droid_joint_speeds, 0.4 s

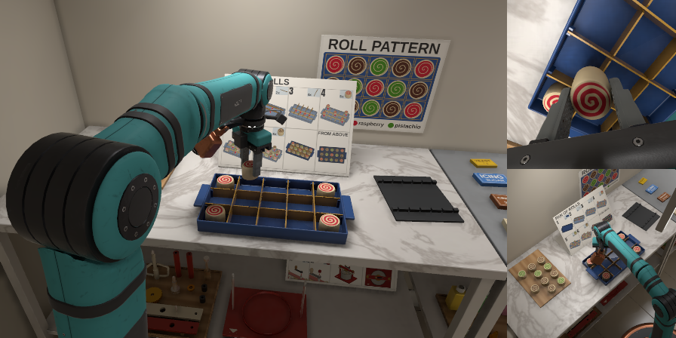R joints 14 3 97 0 79 -146, 674 -156 101, 1 0 -100, -75 -66 -1, 42. Base. Camera -149 -205 599, 85 4 -52, 6 -100 2

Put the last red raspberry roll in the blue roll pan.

[0.26, -0.08, 0.16, 0.00, -0.08, -0.29, 0.63, 0.000, 0.000, 0.000]
